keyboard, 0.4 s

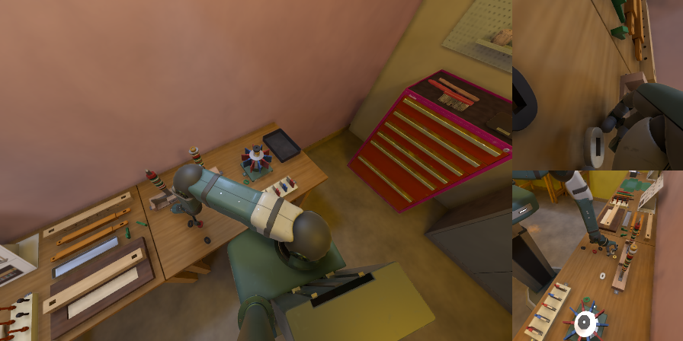R -408 978 369, -4 89 45, -100 -1 -9, 28, tips 16 17 107, 16 77 108, 7 43 74. Base. Camera 978, 0 84 54, 100 0 0

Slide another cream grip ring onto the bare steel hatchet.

> d1 f2 s4 k23 e28 j5 x5 thumb 0 1 -1 index 0 -2 0
